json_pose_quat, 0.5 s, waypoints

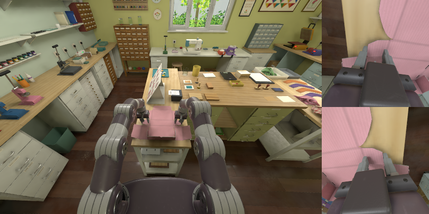R 601 -151 28, 5 8 -100, -3 -100 -8, 45. L 608 136 27, 5 -8 -100, -4 -100 8, 46. Base. Camera 25 0 769, 72 0 -70, 0 -100 0
{"right": {"position": [0.601, -0.151, 0.028], "rotation": [0.041, -0.999, 0.014, -0.027], "gripper": 0.045}, "left": {"position": [0.608, 0.136, 0.027], "rotation": [0.040, 0.999, -0.019, 0.024], "gripper": 0.046}, "base": [0.000, 0.000, 0.000]}

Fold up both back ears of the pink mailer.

{"right": {"position": [0.603, -0.147, 0.022], "rotation": [0.045, -0.999, 0.014, -0.026]}, "left": {"position": [0.608, 0.132, 0.021], "rotation": [0.043, 0.999, -0.012, 0.020], "gripper": 0.045}}
